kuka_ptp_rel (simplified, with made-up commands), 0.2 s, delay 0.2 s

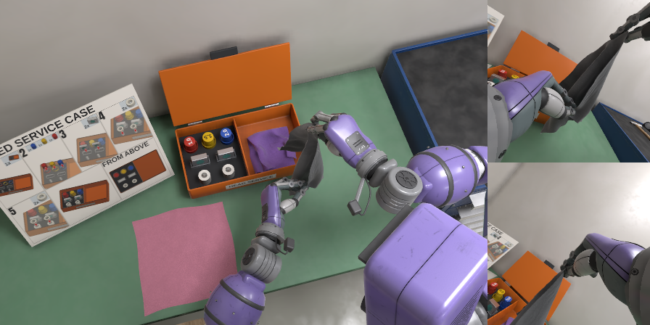R joints 88 46 -64 141 9 -79 71, 490 -53 352, 72 19 -67, 64 18 74, 0, tips 14 42 126, 25 49 125, 7 52 126, -10 43 56. L joints 33 39 -42 127 6 -30 101, 445 -16 170, 23 -91 -35, -97 -17 -20, 0, tips 15 -39 125, 22 -49 125, 4 -47 125, -12 -47 122. Torso joints 493. Base. Camera 69 255 1300, 39 -13 -91, -38 -93 -3

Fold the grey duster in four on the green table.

L: GRIP(0.5)
